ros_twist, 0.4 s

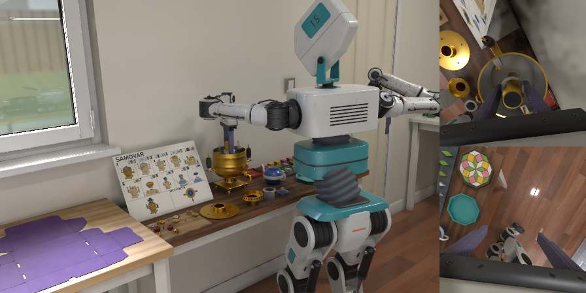R 221 -360 299, 0 0 -100, -85 -53 0, 128. L 550 237 200, 0 0 -100, 100 -7 0, 57. Base. Camera -1276 957 730, 91 -33 -25, -35 -93 -4

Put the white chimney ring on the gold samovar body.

right_twist: {linear: {x: 0.000, y: 0.000, z: 0.000}, angular: {x: 0.00, y: 0.00, z: 0.00}}
right_gripper: {position: 0.128}
left_twist: {linear: {x: 0.001, y: 0.000, z: -0.001}, angular: {x: 0.00, y: -0.01, z: 0.00}}
left_gripper: {position: 0.068}
cmd_vel: {linear: {x: 0.000, y: 0.000}, angular: {z: 0.000}}
